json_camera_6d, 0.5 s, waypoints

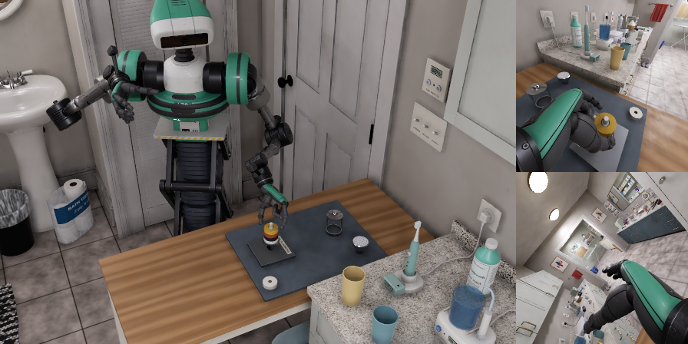R -332 -205 1634, 87 27 -41, -49 53 -69, 96, tips 15 -12 123, 21 106 124, 4 106 125, -13 107 122, -28 104 102. L 47 176 1937, -22 97 -6, -94 -19 28, 40, tips 15 -9 124, 15 -84 125, 6 -44 66, -10 -41 59, -22 -40 54. Base. Camera 1390, -1 -82 -57
{"right": {"position": [-0.332, -0.205, 1.634], "rotation": [-0.025, -0.803, -0.596, -0.490, 0.529, -0.693], "gripper": 0.096, "thumb": [0.015, -0.012, 0.123], "index": [0.021, 0.106, 0.124], "middle": [0.004, 0.106, 0.125], "ring": [-0.013, 0.107, 0.122], "little": [-0.028, 0.104, 0.102]}, "left": {"position": [0.047, 0.176, 1.937], "rotation": [-0.256, -0.121, -0.959, -0.942, -0.192, 0.276], "gripper": 0.040, "thumb": [0.015, -0.009, 0.124], "index": [0.015, -0.084, 0.125], "middle": [0.006, -0.044, 0.066], "ring": [-0.010, -0.041, 0.059], "little": [-0.022, -0.040, 0.054]}, "base": [0.000, 0.000, 0.000]}

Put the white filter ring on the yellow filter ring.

{"right": {"position": [-0.332, -0.205, 1.634], "rotation": [-0.025, -0.803, -0.596, -0.490, 0.529, -0.693], "gripper": 0.096, "thumb": [0.015, -0.012, 0.123], "index": [0.021, 0.106, 0.124], "middle": [0.004, 0.106, 0.125], "ring": [-0.013, 0.107, 0.122], "little": [-0.028, 0.104, 0.102]}, "left": {"position": [0.052, 0.206, 1.869], "rotation": [-0.499, -0.196, -0.844, -0.758, -0.374, 0.535], "gripper": 0.043, "thumb": [0.015, -0.007, 0.124], "index": [0.015, -0.086, 0.125], "middle": [0.006, -0.043, 0.074], "ring": [-0.010, -0.040, 0.065], "little": [-0.021, -0.039, 0.058]}, "base": [0.000, 0.000, -0.001]}
